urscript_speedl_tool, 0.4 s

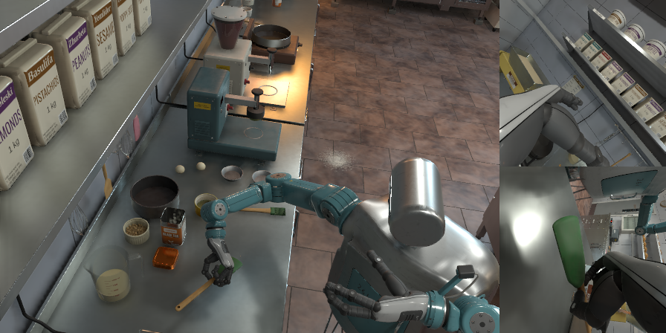R -40 1156 830, -44 71 -54, 78 1 -63, 4, tips 18 33 106, 19 59 108, 6 45 63. L 239 664 515, -64 -1 76, 76 -7 64, 96, tips 15 12 123, 21 -106 124, 4 -106 125. Camera 1227, 4 63 77, 100 -7 0

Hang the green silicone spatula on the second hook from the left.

speedl(in_tool([-0.190, -0.126, -0.020, 0.40, -0.06, 0.32]), a=5) # right
rq_move(255) # right
set_thumb([0.000, 0.000, 0.000]) # right
set_index([0.000, 0.000, 0.000]) # right
set_middle([0.000, 0.000, 0.000]) # right
speedl(in_tool([0.000, 0.000, 0.000, 0.00, 0.00, 0.00]), a=5) # left
rq_move(0) # left
set_thumb([0.000, 0.000, 0.000]) # left
set_index([0.000, 0.000, 0.000]) # left
set_middle([0.000, 0.000, 0.000]) # left
